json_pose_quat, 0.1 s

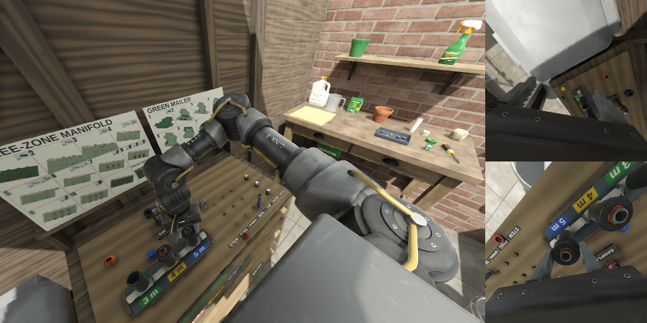R 458 -98 133, 0 0 -100, 38 92 1, 47. L 441 352 347, 0 0 -100, 80 -60 0, 110. Base. Camera 114 -55 697, 58 -51 -64, -66 -75 0
{"right": {"position": [0.458, -0.098, 0.133], "rotation": [0.001, 0.195, 0.981, 0.003], "gripper": 0.047}, "left": {"position": [0.441, 0.352, 0.347], "rotation": [0.002, 0.895, 0.446, 0.001], "gripper": 0.110}, "base": [0.000, 0.000, 0.000]}

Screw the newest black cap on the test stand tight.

{"right": {"position": [0.459, -0.099, 0.131], "rotation": [0.002, 0.423, 0.906, 0.002], "gripper": 0.041}, "left": {"position": [0.441, 0.352, 0.346], "rotation": [0.002, 0.895, 0.447, 0.000]}}
